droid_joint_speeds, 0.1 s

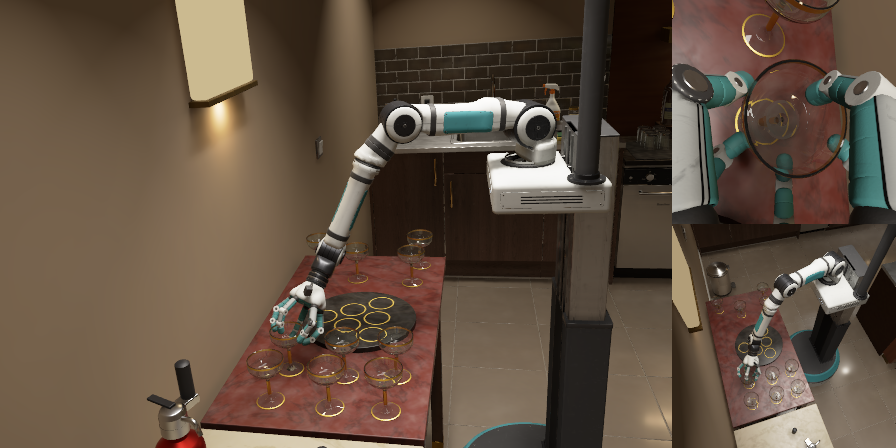R joints -18 77 77 -69 -28 144, 700 321 104, 38 58 -72, 68 -70 -21, 83, tips 0 -52 146, 40 -13 144, 30 44 146, -25 34 145, -40 -13 145. Torso joints 981. Camera 247 1717 954, 20 -92 -35, -98 -18 -8

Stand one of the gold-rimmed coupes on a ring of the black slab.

[0.05, -0.37, 0.50, 0.48, 0.03, -0.33, 0.60, 0.000, 0.066, -0.011, -0.061, 0.022, -0.009, -0.038, -0.062, -0.013, 0.034, -0.056, -0.012, 0.051, 0.017, -0.009, 0.000]
